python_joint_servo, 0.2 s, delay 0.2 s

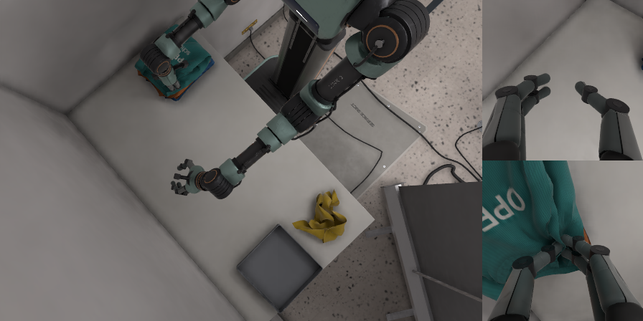R joints 1 -3 83 -3 -88 -72, 409 -212 78, -5 1 -100, 30 95 0, 0, tips 0 -9 146, 12 5 147, -12 4 147. L joints 23 -4 58 32 -60 26, 622 80 154, 37 -52 -77, -81 -58 0, 38, tips 0 28 146, 12 -27 146, -12 -27 147. Torso joints 942. Base. Camera 512 272 1322, -7 -7 -99, -74 67 0
right.servo_j([0.025, -0.059, 1.455, -0.045, -1.532, -1.261])
right.gripper.move(0.000)
right.move_thumb(0.000, -0.009, 0.146)
right.move_index(0.012, 0.005, 0.147)
right.move_middle(-0.012, 0.004, 0.147)
left.servo_j([0.409, -0.068, 1.019, 0.563, -1.050, 0.446])
left.gripper.move(0.038)
left.move_thumb(0.000, 0.028, 0.146)
left.move_index(0.012, -0.027, 0.146)
left.move_middle(-0.012, -0.027, 0.147)
torso.move(0.942)
base.move(0.000, 0.000, 0.000)

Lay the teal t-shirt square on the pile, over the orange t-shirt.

right.servo_j([0.020, -0.061, 1.487, -0.047, -1.558, -1.262])
right.move_thumb(0.000, 0.022, 0.127)
right.move_index(0.012, -0.018, 0.134)
right.move_middle(-0.012, -0.020, 0.133)
